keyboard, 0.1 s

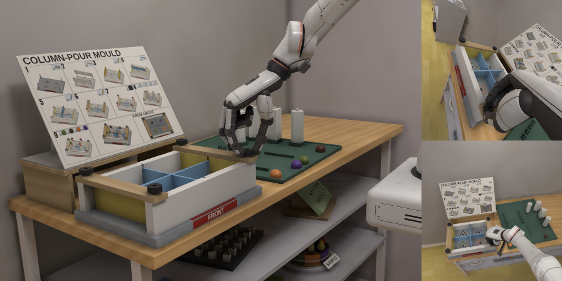R 82 297 1154, 0 100 0, -100 0 -4, 20, tips 21 47 176, 33 89 177, 8 88 177, -14 58 89, -30 56 80. Base. Camera 426, -1 23 97, 100 4 0

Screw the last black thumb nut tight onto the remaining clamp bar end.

> d1 s1 e5 x15 little 0 1 -2
